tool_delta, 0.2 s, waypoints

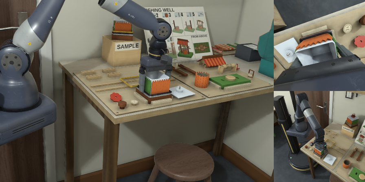R 100 464 1143, -1 100 0, -87 -1 -49, 101. Base. Camera 507, 3 39 92, 100 -7 0

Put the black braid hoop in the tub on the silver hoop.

R499500501500500500509 B501501500
